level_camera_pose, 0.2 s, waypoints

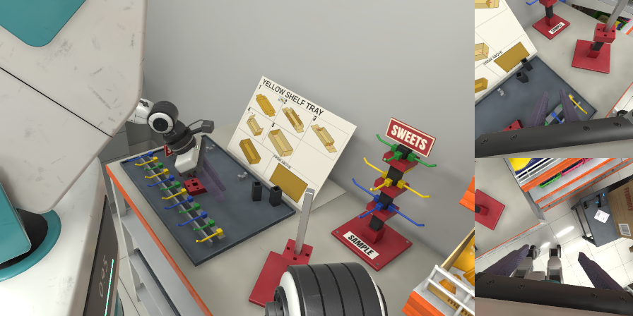R 72 487 143, 0 100 0, -1 0 -100, 128. L -22 630 728, 52 86 -1, -2 0 -100, 30. Base. Camera 763, 2 58 82, 100 -4 0
R518622286500600500499500400128 L495658432552586499498500400030 B500500500

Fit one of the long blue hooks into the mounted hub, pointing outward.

R518622286500600500500500400128 L475660457546588509519500402030
